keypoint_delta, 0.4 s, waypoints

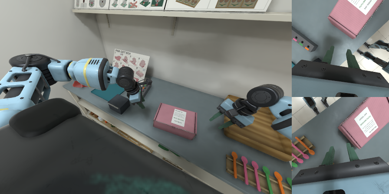R 348 420 261, -24 97 9, -60 -22 77, 39. L -18 419 390, 33 93 14, 2 14 -99, 40. Base. Head 27 43. Camera 593, 0 69 73, 100 0 0

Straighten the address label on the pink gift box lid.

done
